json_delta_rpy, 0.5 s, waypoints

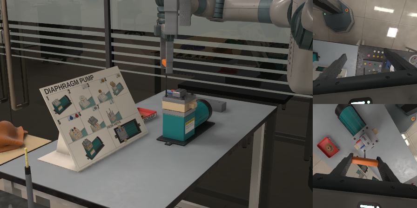R 557 -214 288, 0 0 -100, -44 90 0, 79. L 377 460 533, 0 0 -100, 0 100 0, 128. Base. Camera 198 1347 640, 24 -93 -30, -97 -25 0

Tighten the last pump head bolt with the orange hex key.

{"right": {"position": {"x": 0.0, "y": 0.0, "z": -6.0}, "rotation": {"roll": 0.0, "pitch": 0.0, "yaw": 3.0}, "grip": 0.54}, "left": {"position": {"x": 0.0, "y": 0.1, "z": -0.2}}, "base": {"forward": -0.1, "left": 0.1, "turn_left": 0.0}}
